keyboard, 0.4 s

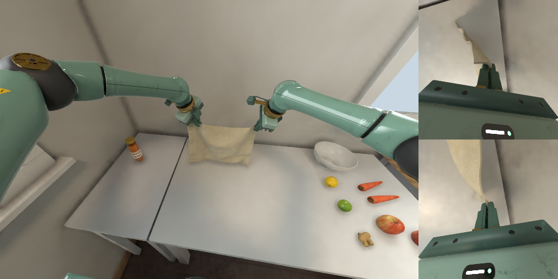R 207 367 484, -13 90 41, 17 -39 91, 3. L -51 369 518, 27 90 35, 55 -44 71, 3. Base. Head 8 42. Camera 659, 0 67 74, 100 0 0

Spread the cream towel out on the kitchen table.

R> a5 f39 s39 i1 L> a6 f39 s39 i2 e1 x3
